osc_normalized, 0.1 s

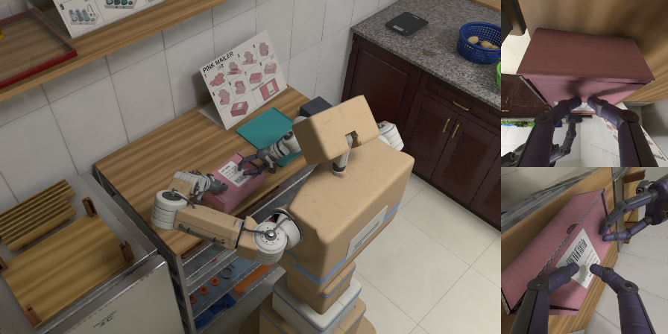R 439 -30 102, 51 61 -61, 38 47 79, 16, tips 0 -17 146, 0 16 146. L 461 72 92, 16 -67 -72, 98 22 1, 7, tips 0 12 146, 0 -12 147. Base. Camera -438 813 1484, 47 -47 -75, -71 -71 0

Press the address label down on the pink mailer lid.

[-0.013, -0.001, 0.048, 0.000, 0.000, 0.000, 0.56, 0.000, 0.000, 0.000, 0.000, 0.000, 0.000, -0.002, -0.002, 0.008, 0.000, 0.000, 0.000, 0.76, 0.000, 0.000, 0.000, 0.000, 0.000, 0.000, 0.000, 0.000, 0.000]
